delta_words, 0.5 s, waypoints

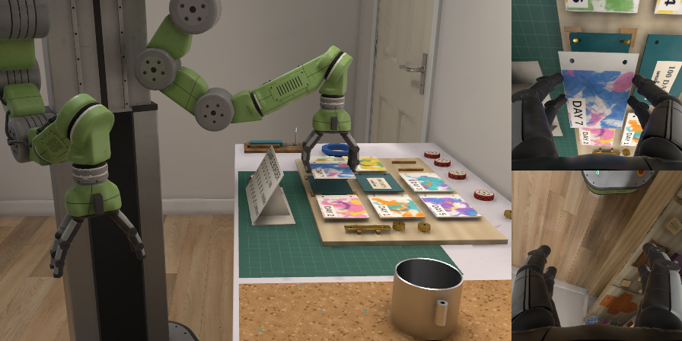R -286 460 907, 0 100 0, 88 0 47, 126, tips 18 -74 147, 18 74 147, -18 74 147, -18 -74 147. L 188 420 1338, 0 100 0, 100 0 3, 96, tips 18 57 147, 18 -54 147, -18 -55 147, -18 57 146. Base. Camera 490, 0 31 95, 100 0 0

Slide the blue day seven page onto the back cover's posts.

R right 0 tipaway 0 L right 2 away 24 tipaway 0 close 14t500493500i500512501m500513501r500487501 B500500500
